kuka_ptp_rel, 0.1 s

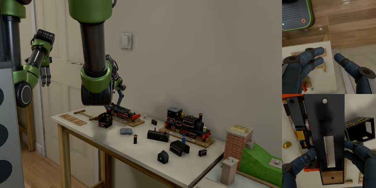R joints -45 22 82 -26 -75 -133, 515 157 87, -2 5 -100, -100 1 2, 52, tips 0 -33 144, 12 36 146, -12 36 146. L joints 38 -11 142 -24 -97 -152, 294 440 192, 0 -1 -100, 24 97 -1, 20, tips 0 19 146, 12 -18 147, -12 -18 147. Torso joints 634. Base. Camera -269 -682 452, 74 62 -25, 65 -76 4

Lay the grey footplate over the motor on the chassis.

R: GRIP(36.8)
L: GRIP(20.6)
